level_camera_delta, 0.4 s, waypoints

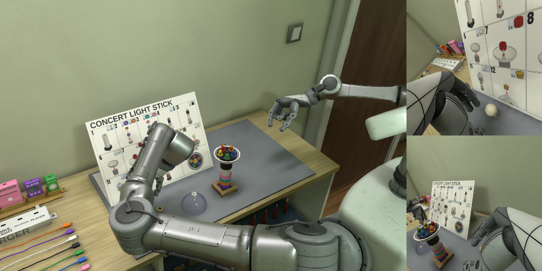R 286 772 1125, -43 71 -57, -80 0 60, 16, tips 15 28 134, 16 73 136, 7 47 80, -11 43 71. L -162 908 913, 0 100 0, 100 0 4, 37, tips 14 -24 134, 26 -77 135, 7 -77 135, -11 -43 71. Base. Camera 986, 2 59 81, 100 -3 0

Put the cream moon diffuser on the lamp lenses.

R499500500500500500499t500500500i500500500m500499499r500500500 L483525523500500500499t500500500i500500500m500500500r501500500 B500500500
